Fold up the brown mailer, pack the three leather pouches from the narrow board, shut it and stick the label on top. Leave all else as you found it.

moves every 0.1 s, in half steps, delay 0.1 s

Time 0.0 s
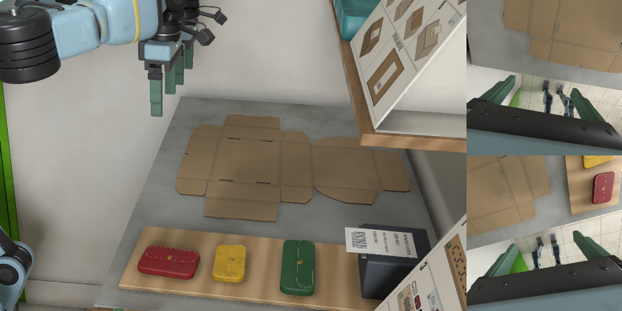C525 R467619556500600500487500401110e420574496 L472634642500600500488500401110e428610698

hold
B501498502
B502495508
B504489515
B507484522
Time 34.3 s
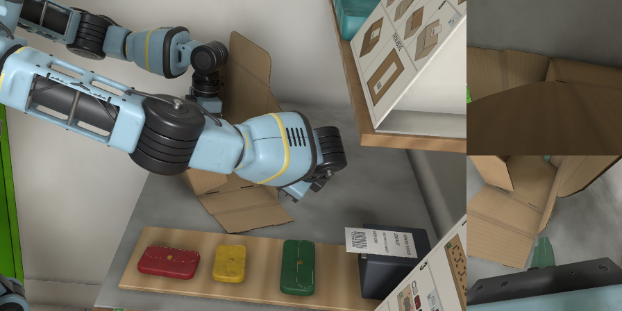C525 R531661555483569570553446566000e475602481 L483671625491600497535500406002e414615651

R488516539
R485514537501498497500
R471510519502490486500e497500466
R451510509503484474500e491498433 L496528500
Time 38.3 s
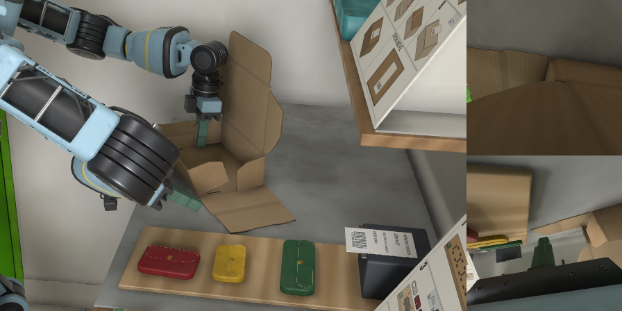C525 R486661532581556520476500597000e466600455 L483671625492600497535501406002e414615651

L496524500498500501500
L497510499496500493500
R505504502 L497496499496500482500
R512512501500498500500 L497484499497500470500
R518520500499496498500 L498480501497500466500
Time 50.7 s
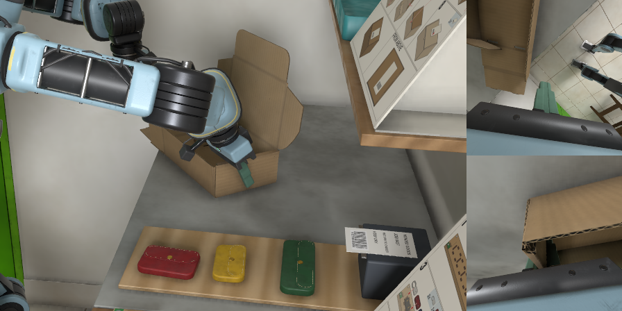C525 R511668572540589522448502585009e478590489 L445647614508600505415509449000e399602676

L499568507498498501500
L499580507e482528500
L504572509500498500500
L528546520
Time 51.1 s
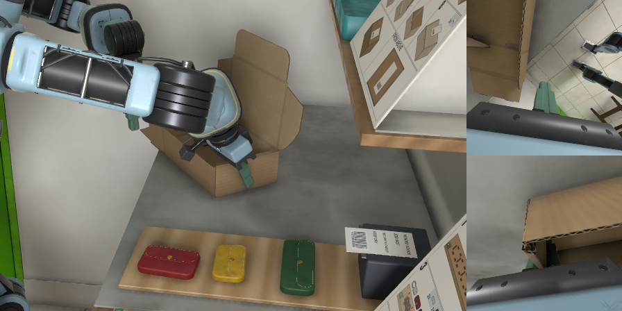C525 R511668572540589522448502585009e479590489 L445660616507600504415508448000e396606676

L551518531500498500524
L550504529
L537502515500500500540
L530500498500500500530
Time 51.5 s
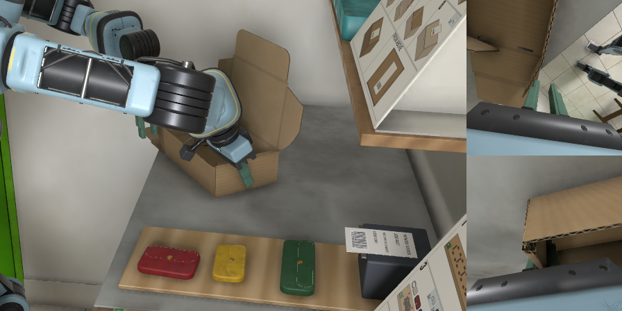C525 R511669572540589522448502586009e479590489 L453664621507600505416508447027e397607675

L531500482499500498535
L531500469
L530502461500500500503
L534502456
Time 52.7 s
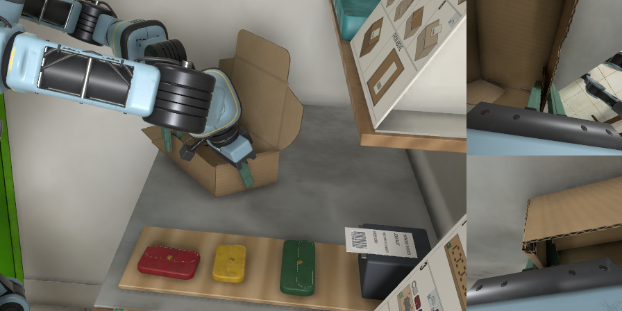C525 R511669572540589522448502586009e479591490 L469664603507600505416509447014e414609658

L501442506498500501516
L500428513
L497432517502504499533
L503456523509524500500
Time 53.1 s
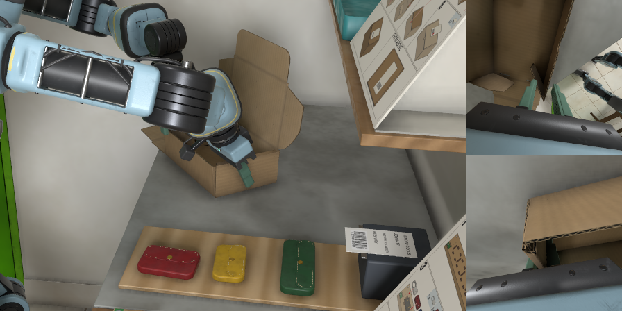C525 R511669572540589522448502586009e479591490 L468651605508600504415509447037e414604660

L509482527515546499500
L512494530518556500500
L514494529518556500500
L515498526518556500500
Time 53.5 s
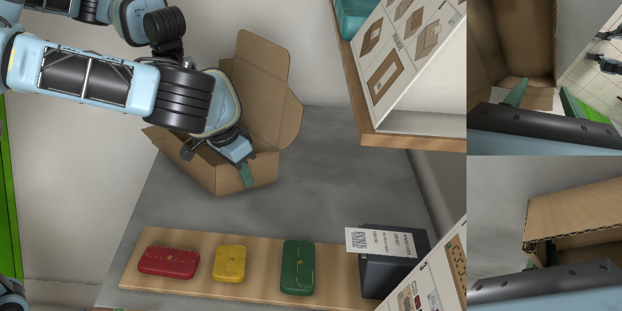C525 R511669572540589522448502586009e479591489 L469647610510599511404513475063e415598663

L517500525520558499500
L517504525519558497500e498476510
L519506524517556498500
L520508522518556500500
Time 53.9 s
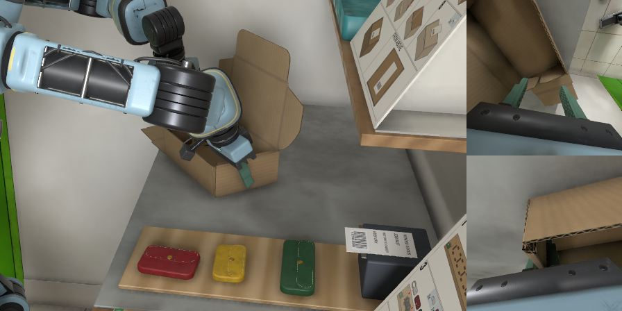C525 R511669572540589522448502586009e478590490 L473647616519596520404514524063e415593665

L521512519520558499500
L522514518519558497500
L522512518517556498500
L520512517518556500500
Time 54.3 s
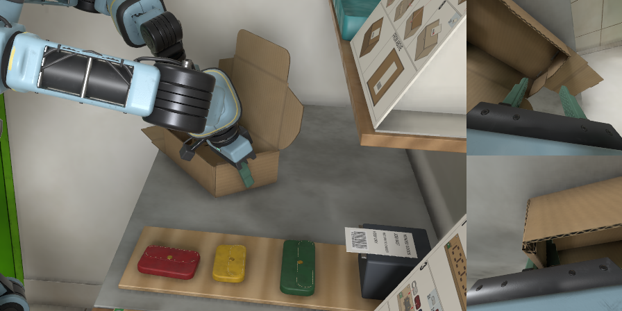C525 R511669572540589522448502586009e478590490 L478649620529593523424508564063e414591667

L519512515517554498500
L512508510511532499500
L504504504504510500500
L502502499500502500500
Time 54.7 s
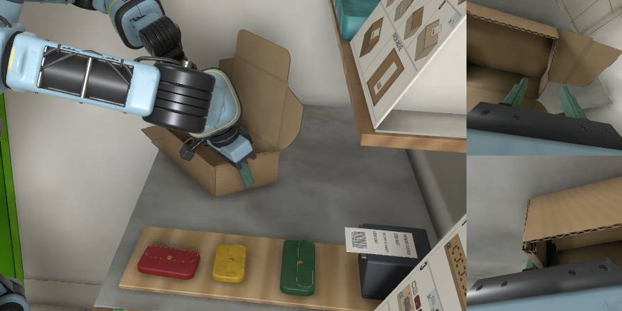C525 R511669572540589522448502586009e478590490 L480651623536591523447500585063e412589669

hold
R505520493496502491504 L503506501498500501483
R505518491499502494500 L508530503
R506514490505502497500 L512554505500500500460
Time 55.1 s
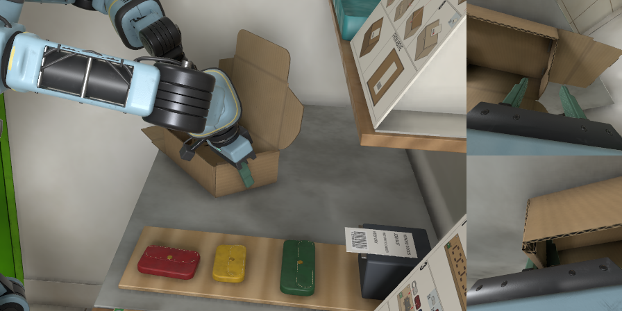C525 R511669572540589522448502586009e478590490 L481652623536591522447500585063e412589669

R506514490505500497500 L509566505500500500460e504526489
R506514490 L504562500500500500460
L502538499500500500460
L500514500500500500468
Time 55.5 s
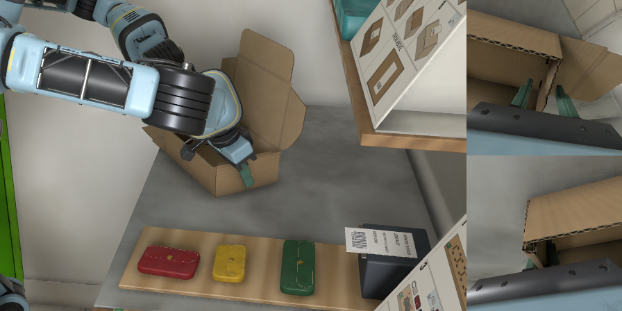C525 R511669572539589523449499586009e478591488 L482664624536591522447500585045e413595667

hold
L501502497500500500483
L502500499
hold
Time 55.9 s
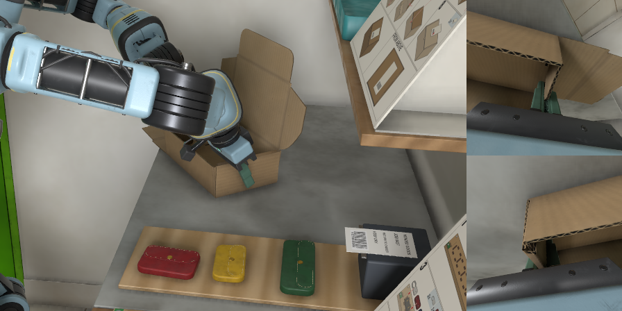C525 R511668571539589523449500586009e478591488 L482665624536591522447500585003e412596667

hold
L500500500
L500506500
L500514500
L501518502
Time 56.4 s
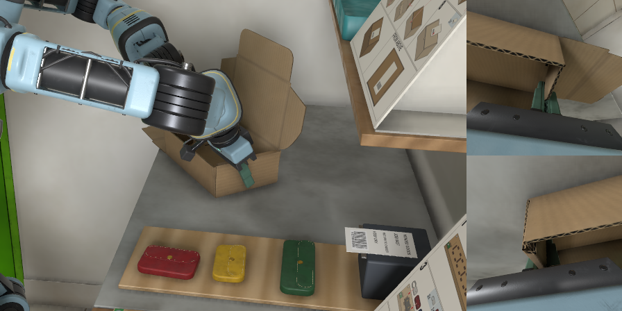C525 R511668571539589523449500586009e478591488 L482666624536591523447500585002e413596666

L501524502
R505518493 L501532502
R505524493 L499538503
R507528492
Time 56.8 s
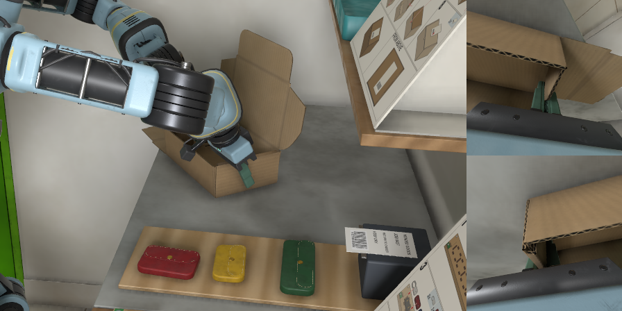C525 R511669571539589523449500586009e478591489 L483666623536591522447500585003e413596666

R506532490
R506534490
hold
hold
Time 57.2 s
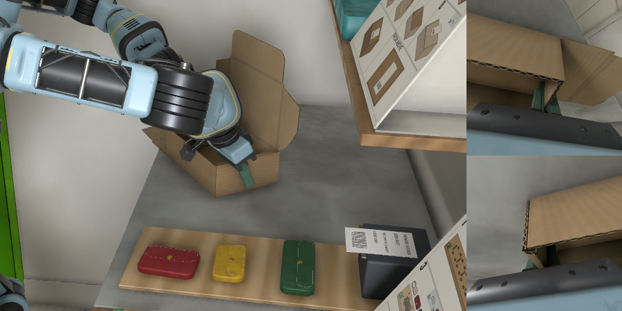C525 R511669571539589523449500586009e478591489 L483668624536590523447500585003e413597665

hold
hold
R506522495
R505510497
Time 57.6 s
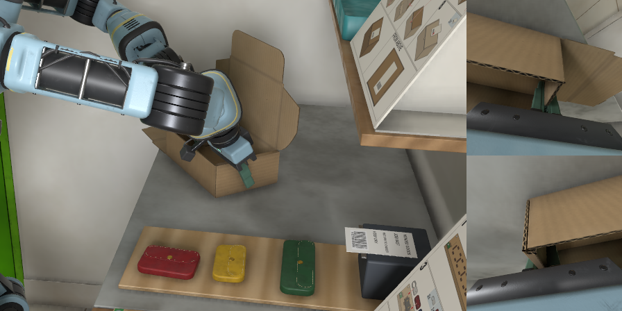C525 R511669571539589523449500586009e478591489 L483668624536590523447500585002e413597665

R507500501502496495500
R506490504502496495510e502488499
R507488505502496495505
hold
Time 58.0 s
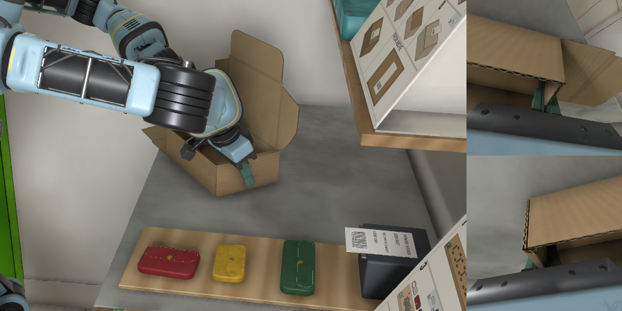C525 R511667572540589523448501586018e479590489 L483668624536590523447500585002e413598666

R502502499
R504502500
R521498512
R536496522
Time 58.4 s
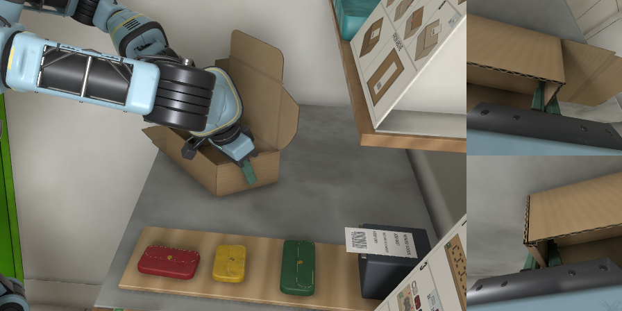C525 R512667572541588524448501585014e479589489 L483668624536590522447500585002e413597666

R527498518
hold
R503502501
R502502499500500500486
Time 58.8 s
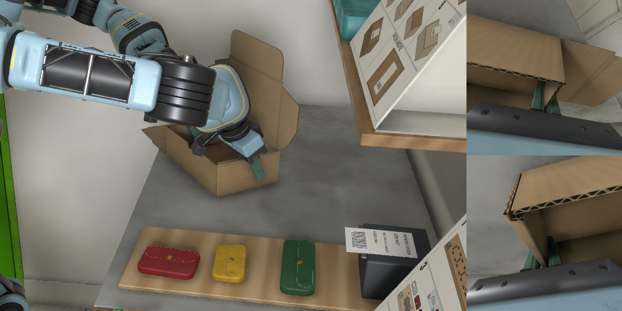C525 R517666575541588524448501585014e479589492 L483668624536590522447500585002e413597666

R501502502
hold
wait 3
R501504502
R500512500
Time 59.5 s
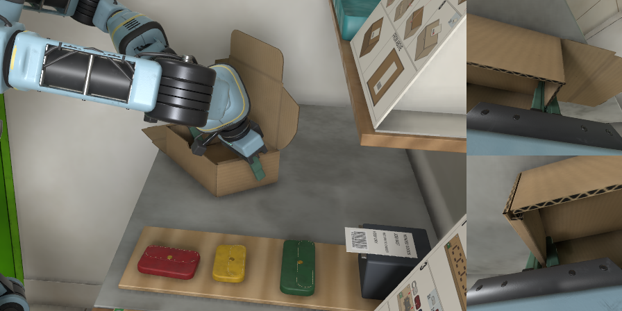C525 R517666575541588524448501585009e479589492 L483668624536590522447500585002e413597666

R500520500
R502528499
R502538499
R502548499
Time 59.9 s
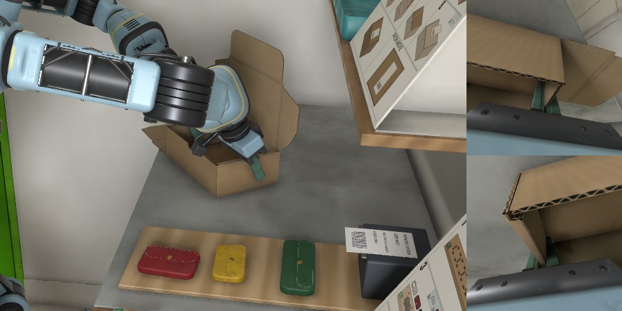C525 R517666575541588524448501586009e479590493 L483668624536590523447500585002e413597665

R501554497
R501550497
R501548497
hold
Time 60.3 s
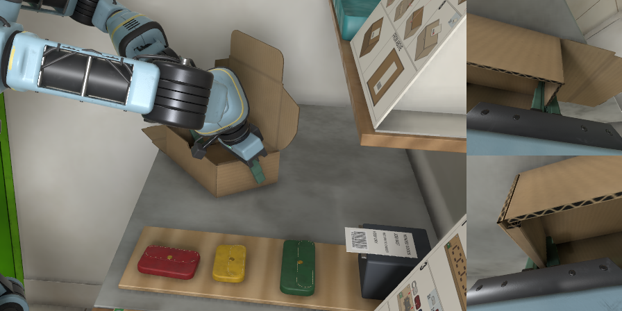C525 R517668575541588524449501586010e478591493 L483668624536590523447500585002e413597665

hold
R503526501 L500512500
R503508501 L502504499498502501500
R496504500500502500500 L501502502498506501500
R485502496500508500500 L497500504498510501500
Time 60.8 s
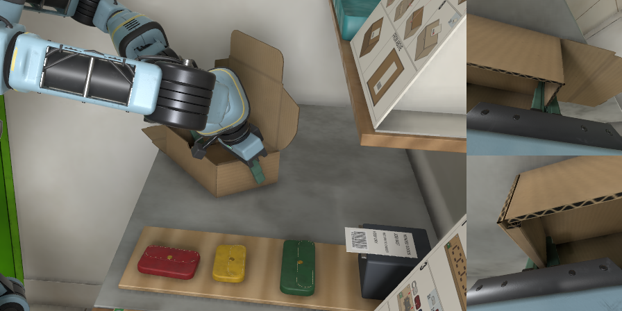C525 R517668575541588524448501586009e479591493 L483668624536590523447500585002e413598666

R473502491500512500500 L493500504498514501500
R469502486500514500500 L492500502498516501500
R466502486500514500500 L494500501498516501500
R467504487500514500500 L494502501497516499500
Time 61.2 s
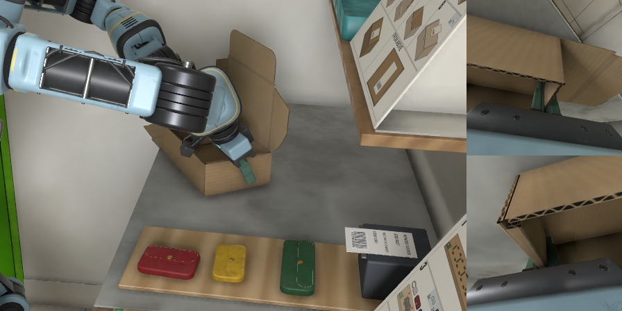C525 R512668574542588521456500590009e479591492 L482668625538591520455499589002e411597668

R471504490500512500500 L494502501497514499500
R476506492500510500500e500500500 L496502500498512501521
R487514495
R496524497 L497494499
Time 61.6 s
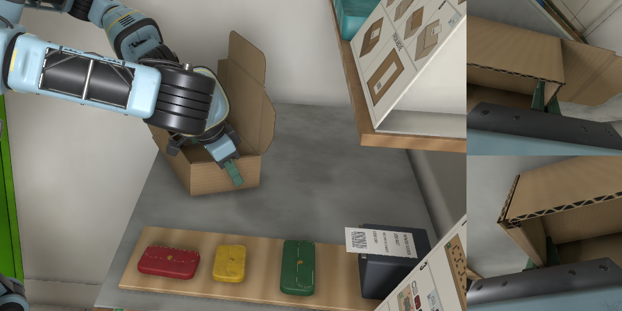C525 R505668571544588516465500594009e478592491 L481668625539591515465499594010e409596670

R499526498 L496458502
R499526498499500498500 L495422503500500500500
R497526499494500496500 L482416504
R497526499488500495500 L462432510502500499500
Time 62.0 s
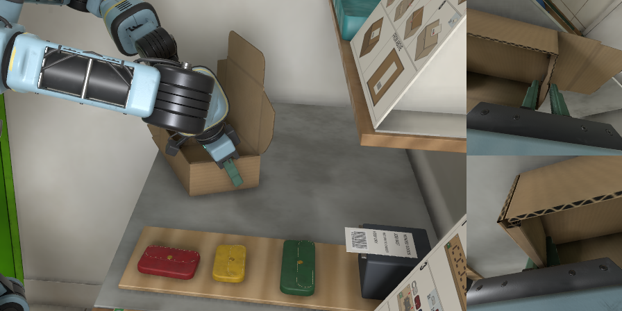C525 R505668571544588516465501594009e478592491 L479656625540591515465500594023e408591672

L450460529505498491500e457474539
L444484550506494481476
L443504555510492475500
L442518553512490474500
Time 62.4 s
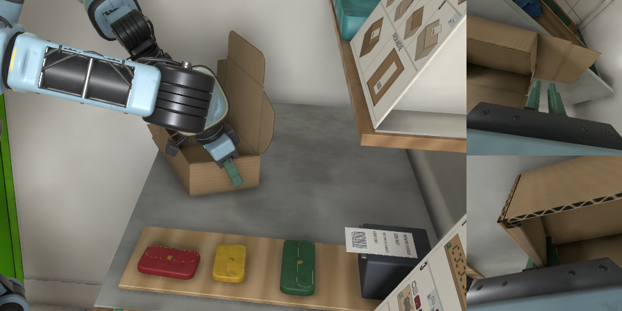C525 R505668571545588515465502594009e478591492 L467648632548585520463500593008e398586681

L443530546514490473500
L441538538513490471500
L442544531513490471500
L444548526513490471500
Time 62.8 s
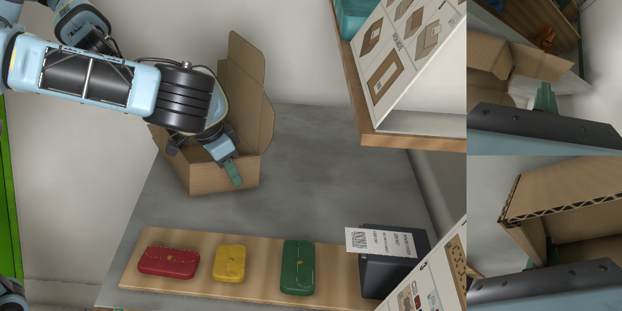C525 R505668571545588515465502594009e478591492 L454655641563571532456499590000e384592687

L444550523513490471500
L448544521514492473500e469544495
L469528513509494482500
hold
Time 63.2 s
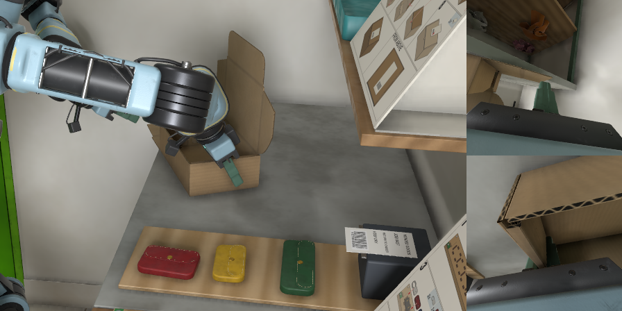C525 R505668571545588515465502594009e478591492 L443664646572555541450500587000e375603687

L504502503500500500500
hold
L501500502
L501506502
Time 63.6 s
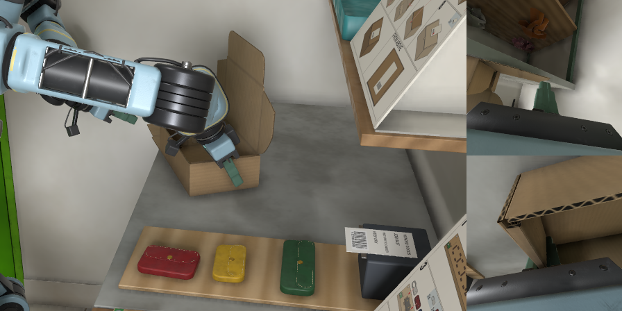C525 R505668571545588515465502594009e478591492 L441666646573553543450500586000e374604687

L504530504
L510556506
L520562513500498500500
L533550517
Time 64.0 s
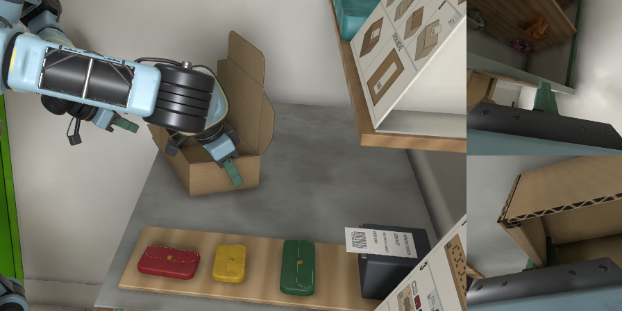C525 R505668571545588515465502594009e478591492 L442672647573553543450500586000e375607686

L549528523
L555506522e525488497
L540476514496504500500
L517452503490510498500
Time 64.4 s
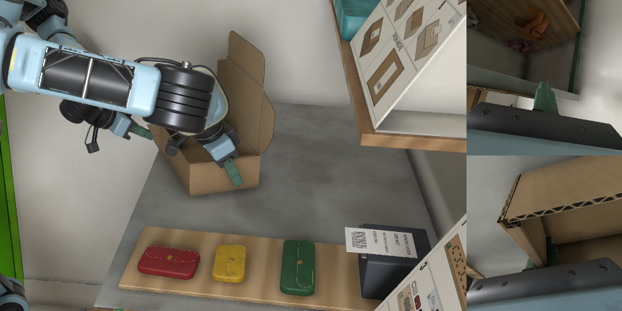C525 R505668571545588515465502594009e478591492 L453677651574552543449501586000e379608684

L507450496488516495500
L509458491487520491500
L513464489485522487500
L512468488484522486500
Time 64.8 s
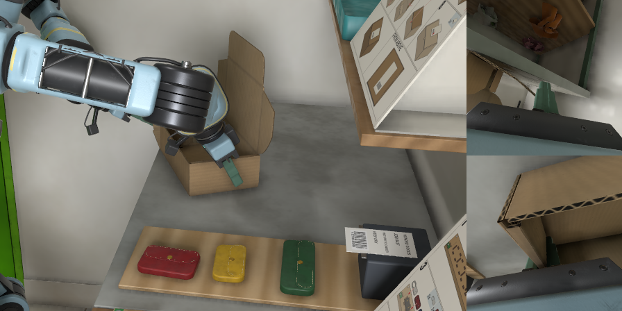C525 R505668571545588514466502594009e478591492 L454667650581552528461511591000e373601688

L512472488484522486500
R499526498 L513472485481524485500
L514470479476522478500
L516472474470520475510
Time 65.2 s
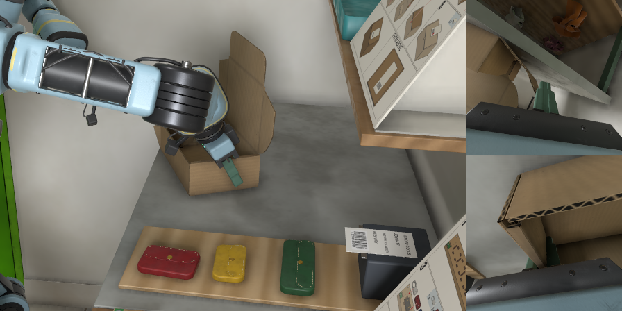C525 R505668571545588514466502594009e478592492 L457660646589544507479527594000e365596692

L520472468471512474509e490512498
L523472466477504476521e512522492
L534474465482492478500e533532486
L540478469488480479531
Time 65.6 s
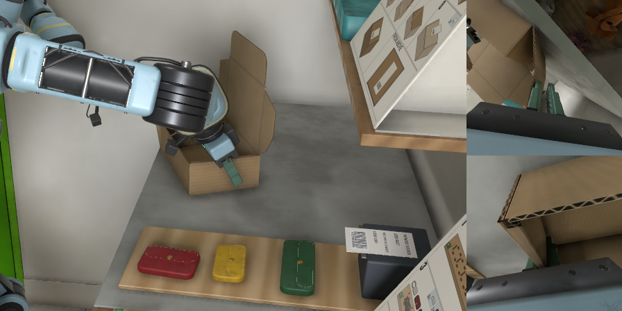C525 R505668571545588514466502594009e478591492 L460654640596528494493546589011e362599691

L543482470489472483500
L542490472488468486517
L542494472489468487500
L540500469491468491504
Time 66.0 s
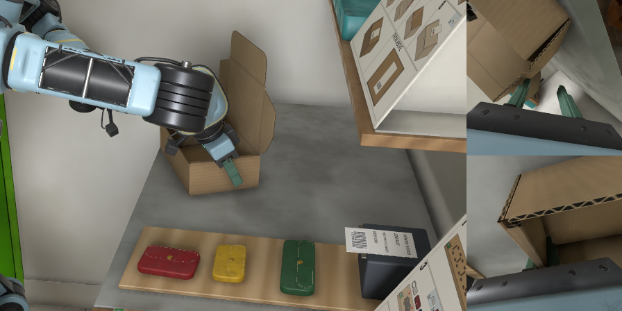C525 R505668571545588514466502594009e478591492 L470650633598513512482557580054e374609685

L537506466492474493500
L536510464493480495500e554540447
L538516468499488498500e549526455
L538526472510498506500
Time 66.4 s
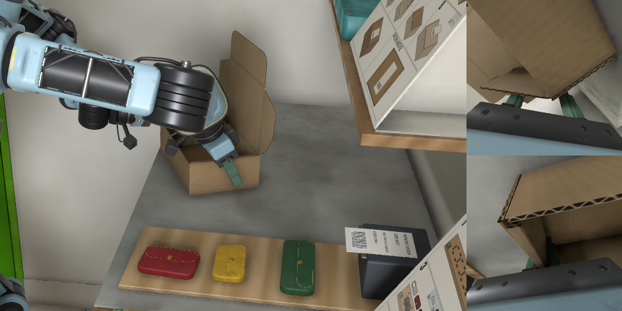C525 R505668571545588514466502594009e478591492 L477650625595508529472563573058e386620673

L523532480527504518500
L513528485539508530497
L505526491537512539500
L499524498529514546494
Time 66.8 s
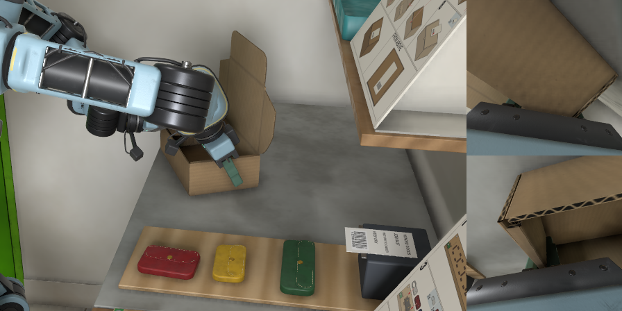C525 R505668571545588514466502594009e478592492 L481656621594517529467541585055e394621668

L498522501517514552500
L498520501505514555495e521446521
L501520502502512557500e526440516
L502520504499510556495
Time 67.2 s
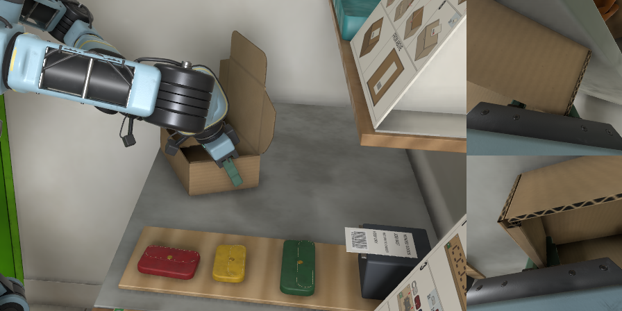C525 R505668571545588514466502594009e478592492 L481659621586545524464520591047e397612672

L506520508497506557500
L511524508497504557492
L518526518497502553500
L521526521497502544490
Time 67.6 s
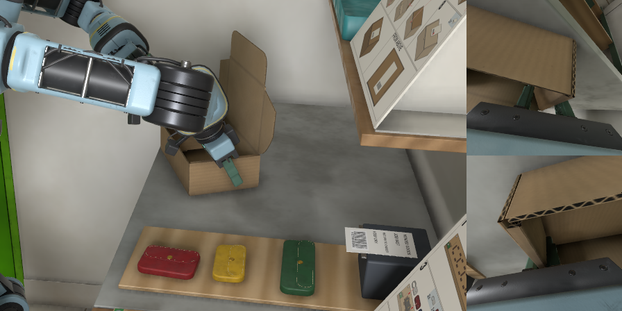C525 R505668571545588514466502594009e478591492 L481663622561577519464506593035e404601672

L512514525497500526485
L504502522499500507490
L500500522503498501490
L500500518503496501490
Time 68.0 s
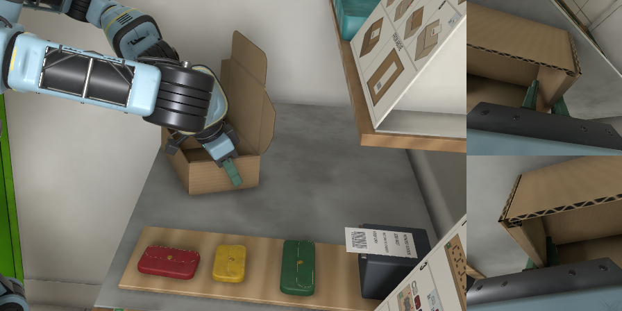C525 R505668571545588513467502594009e478592493 L483665625544588515465502594023e408597671

L503500514503496501490
L504502512504498500491
L503502510504498500492
L504504509504498500494
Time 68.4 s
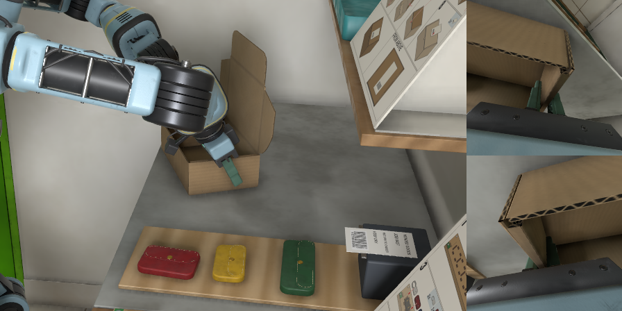C525 R505668572545588513467502594009e478592493 L483664627544588515465501594011e407596672

L505504506503498501495
L505504506500496500495
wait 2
L504514504
L504524504
